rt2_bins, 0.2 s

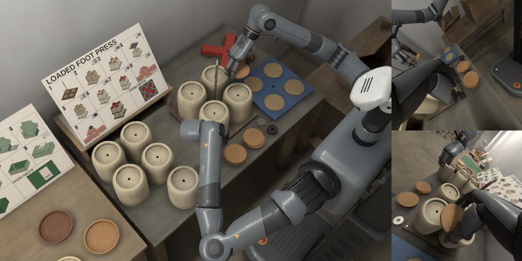R 586 -113 248, -1 2 -100, 5 100 2, 80, tips 17 -1 124, 28 95 125, 6 96 125, -14 42 57. L 426 186 198, 0 0 -100, 5 100 0, 21, tips 16 -28 123, 25 -66 125, 6 -66 124, -13 -40 67. Base. Camera -1 740 1399, 37 -38 -84, -72 -70 0

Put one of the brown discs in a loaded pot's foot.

0 161 136 125 128 128 128 83 128 128 128 128 128 128 128 128 128 128 128 128 128 128 128 128 128 128 199 128 128 128 128 128 128 128 128 128 128 128 128 128 128 128
